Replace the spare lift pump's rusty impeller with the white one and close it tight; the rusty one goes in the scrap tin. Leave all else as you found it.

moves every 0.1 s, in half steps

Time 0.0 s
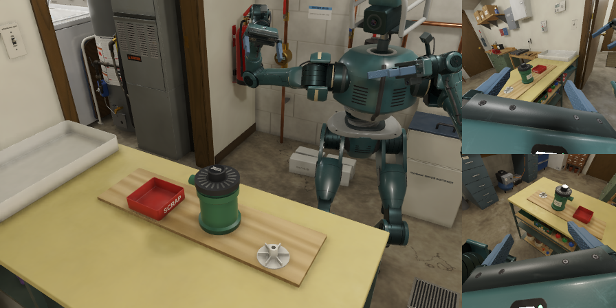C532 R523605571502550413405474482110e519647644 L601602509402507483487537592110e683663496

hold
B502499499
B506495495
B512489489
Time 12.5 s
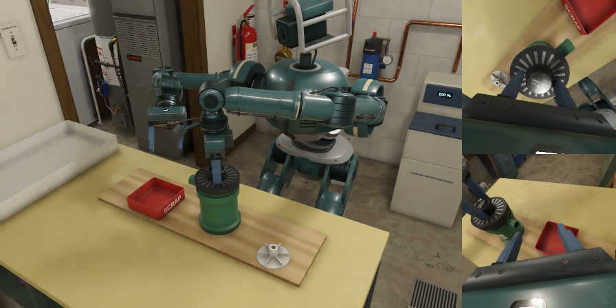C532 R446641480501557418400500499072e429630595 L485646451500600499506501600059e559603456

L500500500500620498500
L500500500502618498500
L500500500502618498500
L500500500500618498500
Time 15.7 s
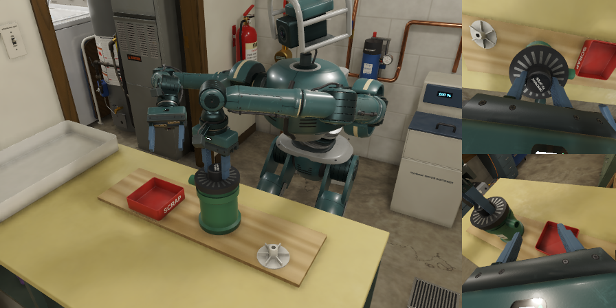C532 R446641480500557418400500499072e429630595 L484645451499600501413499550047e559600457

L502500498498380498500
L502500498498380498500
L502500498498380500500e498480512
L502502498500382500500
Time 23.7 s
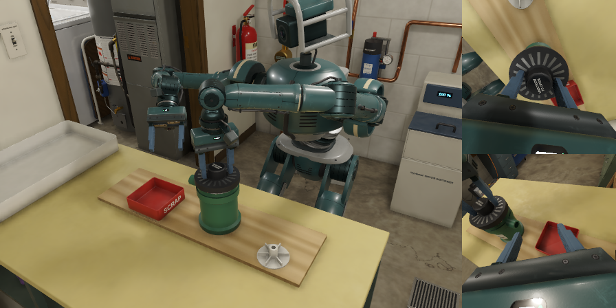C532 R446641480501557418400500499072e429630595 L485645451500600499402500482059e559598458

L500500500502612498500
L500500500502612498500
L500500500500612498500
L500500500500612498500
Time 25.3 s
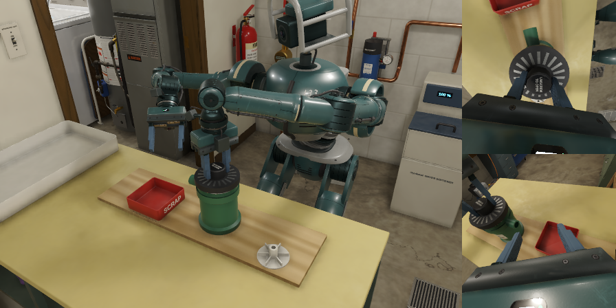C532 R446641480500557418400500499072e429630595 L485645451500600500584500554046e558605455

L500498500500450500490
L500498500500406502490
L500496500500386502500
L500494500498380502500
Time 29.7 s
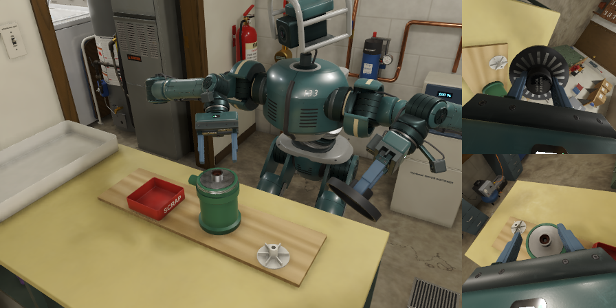C532 R485634450501561421400501499072e434621545 L559623397434562458472428437046e653617459

L513498492
L506498497498500502500
hold
L500500500
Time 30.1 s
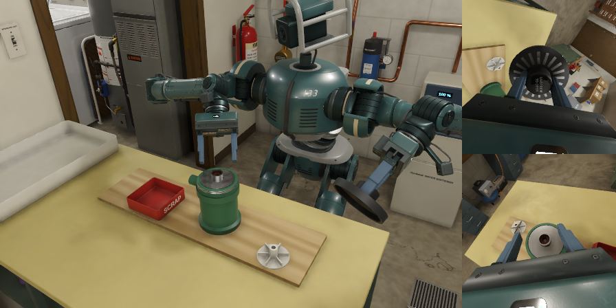C532 R484634451501561421400501499072e434621545 L560623396433560457474426438046e654618460

hold
R500504498500500502482
R495518497
R491536495
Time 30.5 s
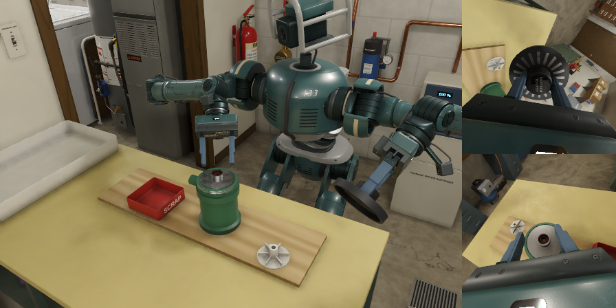C532 R484636450500562421400500499056e434622545 L560623396433560457474426438046e654618460

R491538497
R495534497
R499526496
R502524498
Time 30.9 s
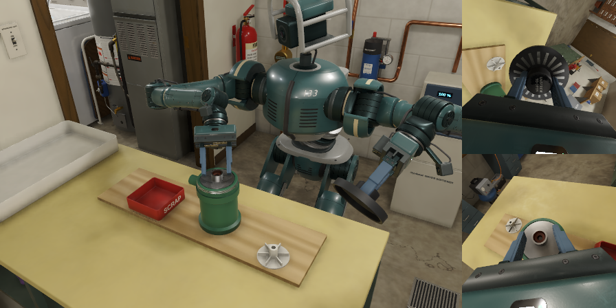C532 R483643449500562421400500499054e433626545 L560623396433560457474426438046e654618460

R500514500
R500504500
hold
R500500500500500500460
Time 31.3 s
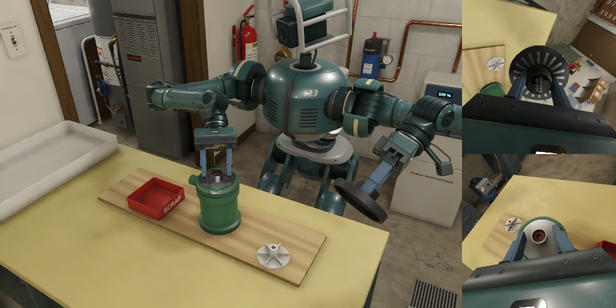C532 R483644449500562421400500499054e433627545 L560623396433560457474426438046e654618460

R500500500500500500460
R500500500500500500460
R500500500500500500460
R500500500500500500467
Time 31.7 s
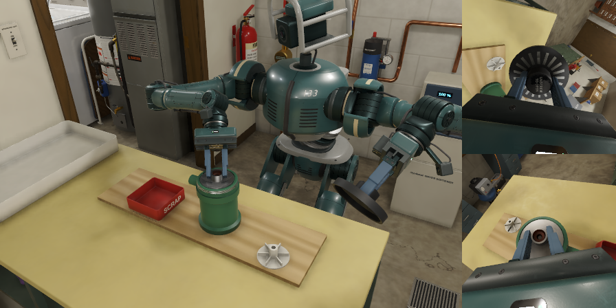C532 R483644449500562421400500499031e433627545 L560623396433560457474426438046e654618460

hold
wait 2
R500484500
R498466498e504476497
R489450494e504466499
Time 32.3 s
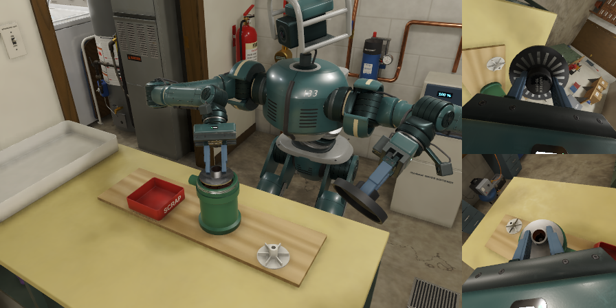C532 R483640449500562421400500499030e433625545 L560623396433560457474426438046e654618459

R475448486e502472502
R446458470500502500500
R420478458500504500500
R407502453498504500500
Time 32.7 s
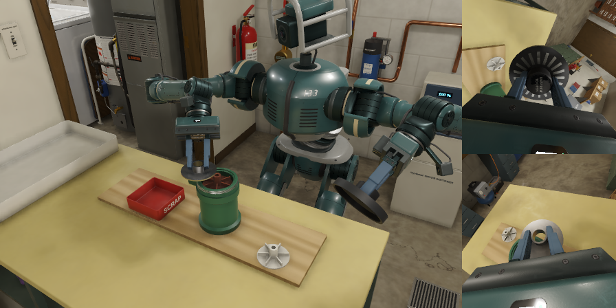C532 R470633442499562422400500501030e433622546 L560623396433560457474426438046e654618460

R409518452498504500500
R413530454
R420540455
R426550456498502500500
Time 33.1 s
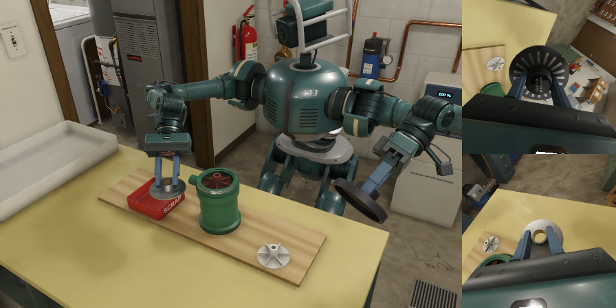C532 R451640433498562421400500502030e433627545 L560623396433560457474426438046e654618460

R438558456498504500500
R448570458
R459582458
R469588460
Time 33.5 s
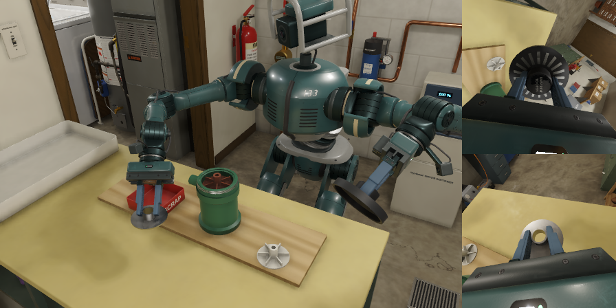C532 R440656424497562421400500504030e435634541 L560623396433560457474426438046e654618460

R473592462500502500500
R475592461
R478588463
R483570472
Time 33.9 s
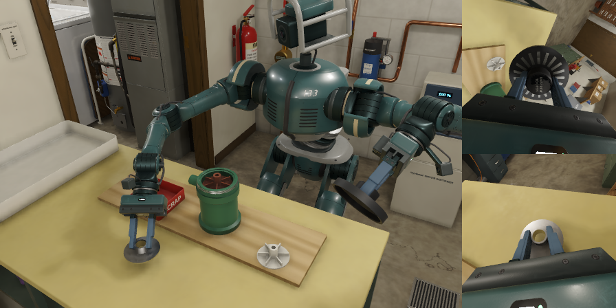C532 R435675416497562421400500504030e440643534 L560623396433560457474426438046e654618460

R489550484
R497534492
R500526498
R502518500
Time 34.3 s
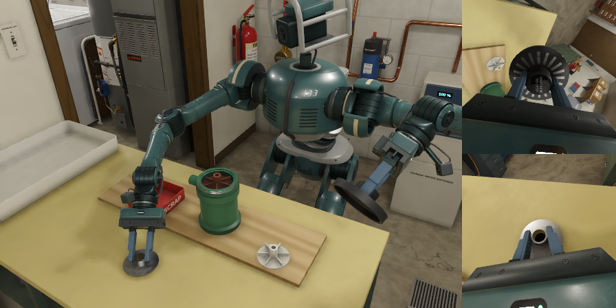C532 R433682414497562421400500505030e442647532 L560623396433560457474426438046e654618460

R502512500
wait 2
R500504502
R500502500500500500526
hold
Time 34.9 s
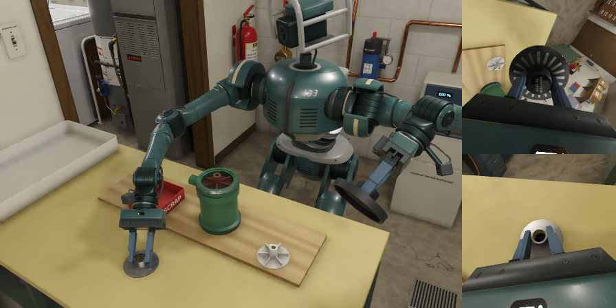C532 R434683414497561421400500504030e443647532 L560623396433560457474426438046e654618460

hold
R502500500
hold
hold
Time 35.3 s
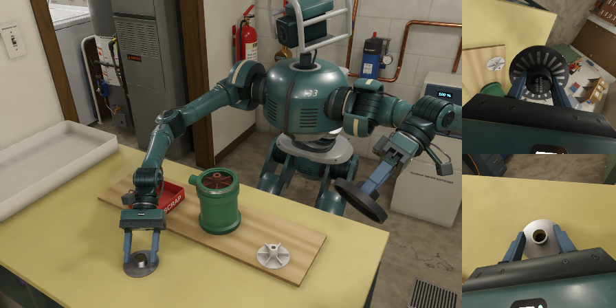C532 R434683414496561421400500504056e443647532 L560623396433560457474426438046e654618460

R500496500
R500476502
R501454506
R509430517502500500500e481458517
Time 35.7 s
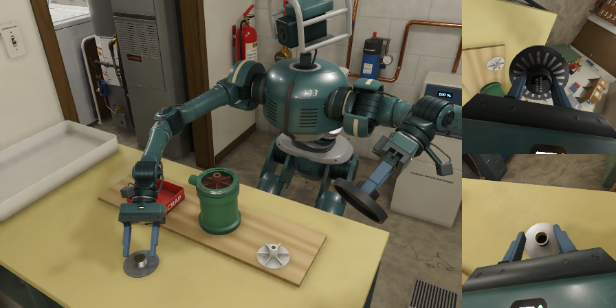C532 R434676415497561421400500504056e442645532 L560623396433560457474426438046e654618460

R517416532
R523406541502498500500
R526408544
R534410545502498500500
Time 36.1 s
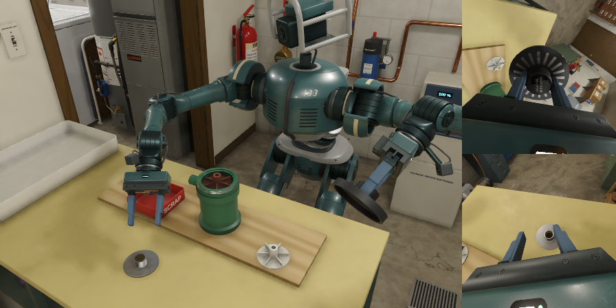C532 R440657424497562422400500504056e436636539 L560623396433560457474426438046e654618460

R540414546
R550424546502496500500
R562432546504496499500
R573444547
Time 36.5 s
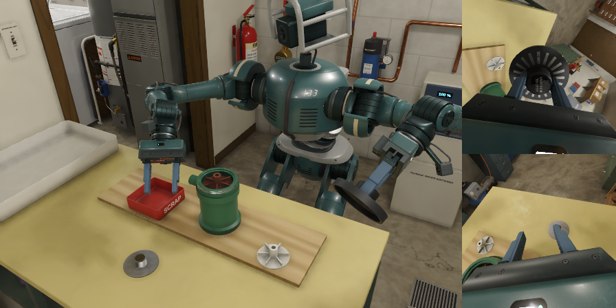C532 R452641434499564423400500502056e433628545 L560623396433560457474426438046e654618460

R581452547502498500500
R587464548504496499500
R589474550
R589486550e504474499
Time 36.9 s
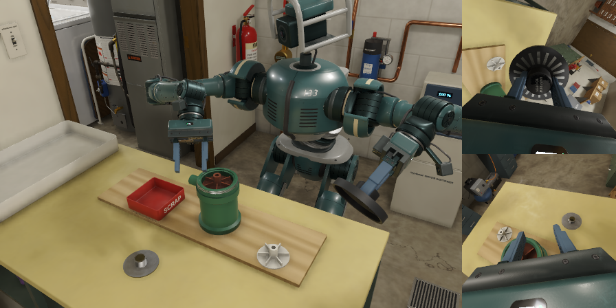C532 R470634444500565424400500501056e433623546 L560623396433560457474426438046e654618460

R581494547502498500500
R560500535
R540502522502498500500
R525502514
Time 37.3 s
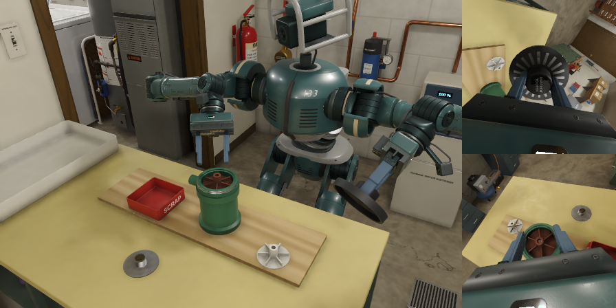C532 R482634450500566424400500500056e434620545 L560623396433560457474426438046e654618460

R513502508
R505502503
hold
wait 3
R499520496500500500488
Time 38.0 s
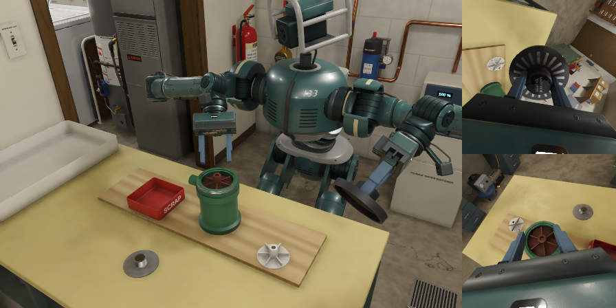C532 R483634451500566425400500499056e434619545 L560623396433560457474426438046e654618460

R501540494
R501544494
R501536494
R499530496500498500500
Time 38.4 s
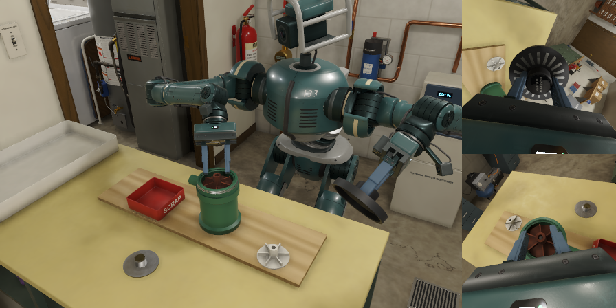C532 R483642450500566425400500500044e434624544 L560623396433560457474426438046e654618460

R500526498
R500514498
hold
hold
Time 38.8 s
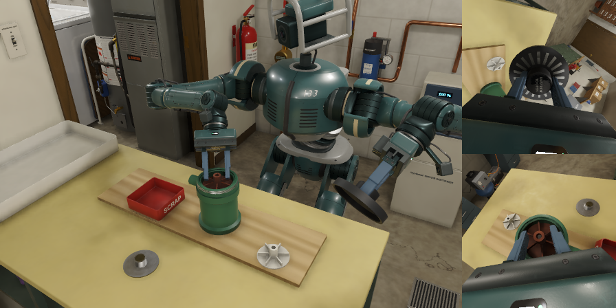C532 R483646449501566425400500499044e434626544 L560623396433560457474426438046e654618460

R500500500500500500460
R500500500500500500460
R500500500500500500460
hold
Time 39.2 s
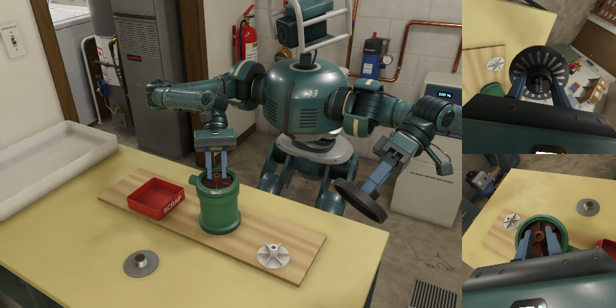C532 R483646449501566425400500499022e434626544 L560623396433560457474426438046e654618460

hold
hold
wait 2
R500486500
R500470500
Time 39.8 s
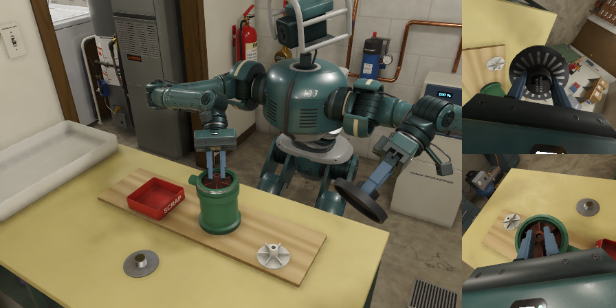C532 R483645449501566425400500499020e434625544 L560623396433560457474426438046e654618460

R500454500
R496450503
R477450510498502500500
R455456520
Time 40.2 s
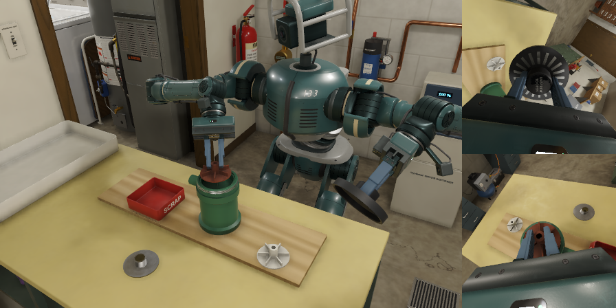C532 R481635450501566425400500499020e434621545 L560623396433560457474426438046e654618460

R428470532500504500500e477494558
R411488539500504500500e474502575
R404504542500504500500
R406520542500504500500
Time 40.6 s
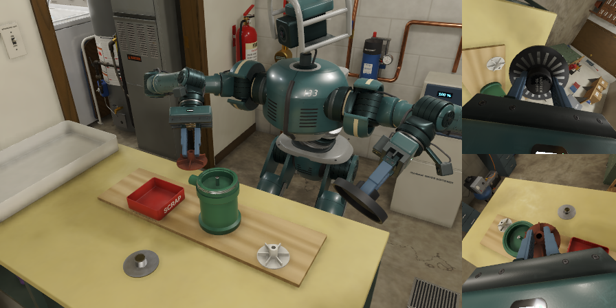C532 R464632458499566425400500501020e429622560 L560623396433560457474426438046e654618460

R415540538500504500500
R427556534500504500500
R434572531
R440580530
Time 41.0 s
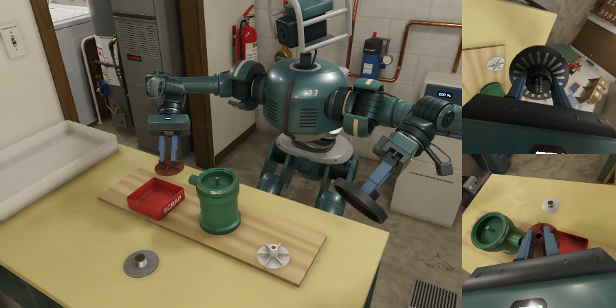C532 R448644466497566425400500504020e427629575 L560623396433560457474426438046e654618460

R446582529500502500500
R452574526
R464556518
R476536512
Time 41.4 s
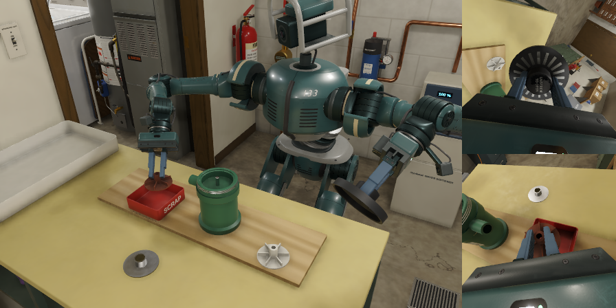C532 R438659471497566425400500505020e427634585 L560623396433560457474426438046e654618460

R487518506
R493510505
R496504503
hold
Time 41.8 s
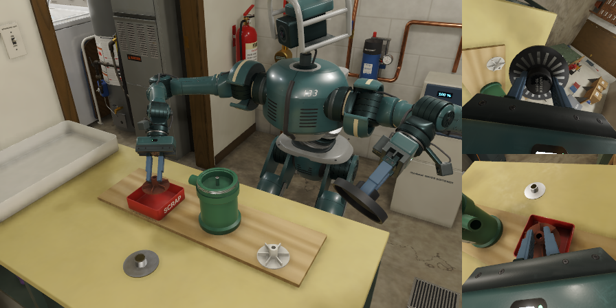C532 R436662472497566425400500505020e428635587 L560623396433560457474426438046e654618460

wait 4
R502498500
hold
hold
hold
R499516496498500500500e500498500
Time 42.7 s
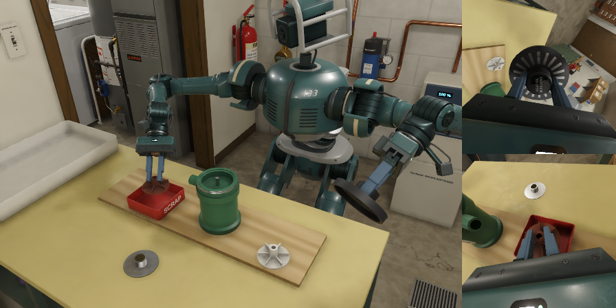C532 R436662472497566425400500505020e428635587 L560623396433560457474426438046e654618460

R499536492
R497550494
R500554498
R500544500
